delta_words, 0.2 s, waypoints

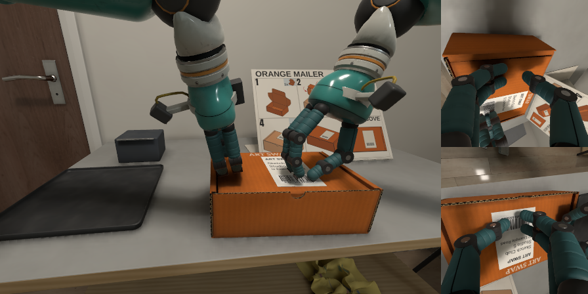R 135 129 271, -37 92 -10, -93 -37 -5, 14, tips 0 -15 144, 12 16 147, -12 16 147. L 12 125 309, 20 90 40, -13 -38 92, 22, tips 0 20 146, 12 -18 146, -12 -19 147. Base. Head 10 19. Camera 227, 0 32 95, 100 0 0

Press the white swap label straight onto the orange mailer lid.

R down 2 near 3 tipnear 1 open 9t500491503i500500500m500500500 L down 12 near 1 tipaway 0 open 17t500500500i500467504m500499500 B500500500
